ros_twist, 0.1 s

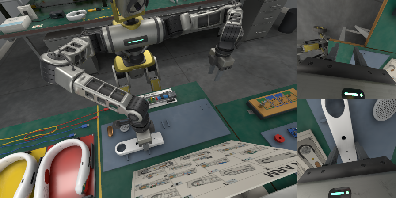R 524 -84 778, 8 0 -100, -100 2 -8, 51. L 331 332 854, 0 0 -100, 100 -3 0, 45. Base. Camera 754 -96 1325, -62 13 -77, 27 96 -6

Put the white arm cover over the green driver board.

right_twist: {linear: {x: 0.001, y: 0.000, z: 0.040}, angular: {x: 0.01, y: 0.04, z: -0.01}}
right_gripper: {position: 0.048}
left_twist: {linear: {x: 0.000, y: 0.000, z: 0.000}, angular: {x: 0.00, y: 0.00, z: 0.00}}
left_gripper: {position: 0.045}
cmd_vel: {linear: {x: 0.000, y: 0.000}, angular: {z: 0.00}}
